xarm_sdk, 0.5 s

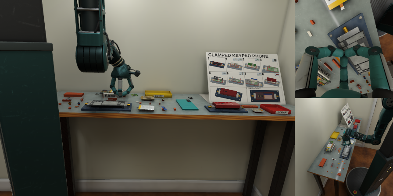R 307 188 51, 0 -1 -100, -98 18 0, 5, tips 0 -10 136, 10 6 137, -9 5 136. Base. Camera -186 -544 296, 65 71 -28, 75 -67 3
arm.set_servo_cartesian([307.3, 188.1, 50.5, -179.9, -0.5, -100.1])
arm.set_gripper_position(27)
arm.move_thumb(0.0, -10.2, 135.8)
arm.move_index(9.6, 5.6, 136.6)
arm.move_middle(-9.3, 5.4, 136.1)
base.move(0.0, 0.0, 0.0)

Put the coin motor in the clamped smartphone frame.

arm.set_servo_cartesian([301.4, 191.8, 43.0, -180.0, -0.1, -100.2])
arm.set_gripper_position(0)
arm.move_thumb(0.0, -8.1, 134.5)
arm.move_index(4.7, 2.6, 133.1)
arm.move_middle(-5.3, 3.4, 133.3)
base.move(-0.2, 0.0, 0.0)
